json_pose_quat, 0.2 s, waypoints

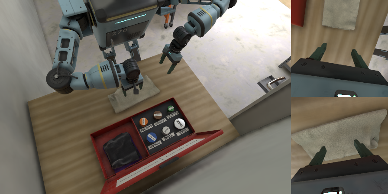R 417 -110 868, 1 1 -100, 5 -100 0, 89. L 377 121 920, 8 -34 -94, -100 -3 -7, 80. Base. Camera 838 -279 1690, -38 24 -89, 44 90 5
{"right": {"position": [0.417, -0.110, 0.868], "rotation": [0.002, -1.000, -0.023, -0.005], "gripper": 0.089}, "left": {"position": [0.377, 0.121, 0.920], "rotation": [0.093, 0.702, -0.690, 0.149], "gripper": 0.080}, "base": [0.000, 0.000, 0.000]}

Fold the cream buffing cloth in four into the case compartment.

{"right": {"position": [0.416, -0.111, 0.852]}}
